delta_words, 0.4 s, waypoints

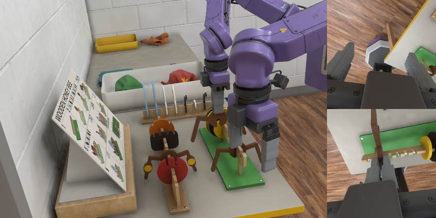R 119 449 933, -1 100 -1, -13 1 99, 8. L 142 400 607, 0 100 0, -43 0 90, 94. Base. Camera 688, -4 42 90, 100 10 0

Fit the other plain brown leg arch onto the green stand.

R right 51 down 45 away 51 tipright 1 close 8 L right 0 tipaway 0 B500500501
